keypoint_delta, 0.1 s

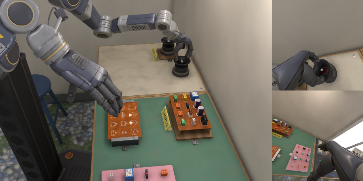R -105 400 452, 0 100 0, 98 0 -21, 96, tips 15 -12 123, 21 106 124, 4 106 125, -13 107 122, -28 104 102. L 214 678 1088, 0 100 -1, -86 -1 -51, 48, tips 15 -15 124, 24 -78 126, 6 -78 126, -10 -40 66, -21 -39 60. Base. Camera 777, -1 63 77, 100 2 0

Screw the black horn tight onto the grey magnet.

R501500500 L501501500517500476482500527t500500500i500500500m500499500r500500500l500500500 B500500500
